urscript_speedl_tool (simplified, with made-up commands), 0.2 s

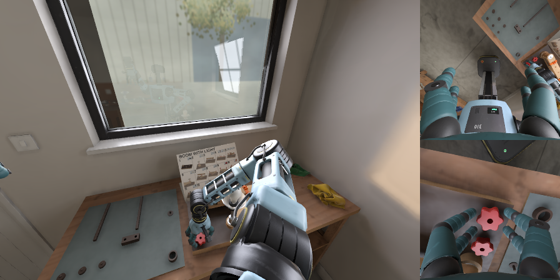R -41 657 366, 0 100 0, -88 0 -47, 45, tips 18 -30 131, 19 31 131, -19 31 131, -19 -31 131. L -342 123 105, 0 100 0, 46 0 89, 112, tips 19 66 131, 19 -66 131, -19 -66 131, -19 66 131. Base. Camera 1525, 0 44 90, 100 0 0

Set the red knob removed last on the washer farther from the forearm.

right: speedl(in_tool([0.000, -0.004, 0.018, 0.00, 0.00, 0.00]), a=5)
right: rq_move(173)
right: set_thumb([0.000, 0.015, 0.000])
right: set_index([0.000, -0.014, 0.000])
right: set_middle([0.000, -0.014, 0.000])
right: set_ring([0.000, 0.014, 0.000])
left: speedl(in_tool([0.000, 0.000, 0.000, 0.00, 0.00, 0.00]), a=5)
left: rq_move(0)
left: set_thumb([0.000, 0.000, 0.000])
left: set_index([0.000, 0.000, 0.000])
left: set_middle([0.000, 0.000, 0.000])
left: set_ring([0.000, 0.000, 0.000])
set_base([0.000, 0.000, 0.00])
